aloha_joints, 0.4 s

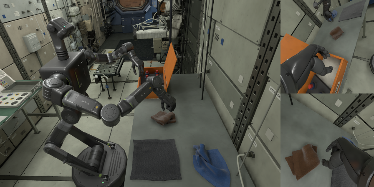R joints 69 18 -59 73 37 -87 57, 616 -103 132, -12 6 -99, 97 -22 -13, 18, tips 16 24 124, 16 69 125, 6 43 73, -10 41 65, -21 39 59. L joints 39 59 -20 122 77 -84 2, 413 252 211, 0 0 -100, -75 66 0, 36, tips 15 -22 124, 24 -72 125, 6 -72 125, -10 -40 66, -21 -39 60. Torso joints 318. Base. Camera 531 -920 797, -8 83 -55, 100 5 -7
[0.686, 1.022, -0.347, 2.123, 1.340, -1.460, 0.043, 0.37, 0.015, -0.022, 0.124, 0.024, -0.072, 0.125, 0.006, -0.072, 0.125, -0.010, -0.040, 0.066, -0.021, -0.039, 0.060, 1.200, 0.309, -1.025, 1.278, 0.652, -1.522, 0.992, 0.18, 0.016, 0.024, 0.124, 0.016, 0.069, 0.125, 0.006, 0.043, 0.073, -0.010, 0.041, 0.065, -0.021, 0.039, 0.059, 0.318, 0.000, 0.000, 0.000]

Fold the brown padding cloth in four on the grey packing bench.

[0.686, 1.022, -0.347, 2.123, 1.340, -1.460, 0.044, 0.37, 0.015, -0.021, 0.124, 0.024, -0.072, 0.125, 0.006, -0.072, 0.125, -0.010, -0.040, 0.065, -0.021, -0.039, 0.060, 1.220, 0.192, -1.016, 1.087, 0.588, -1.610, 1.190, 0.18, 0.015, 0.023, 0.125, 0.015, 0.070, 0.125, 0.006, 0.044, 0.075, -0.009, 0.040, 0.066, -0.021, 0.039, 0.060, 0.318, 0.000, 0.000, 0.000]
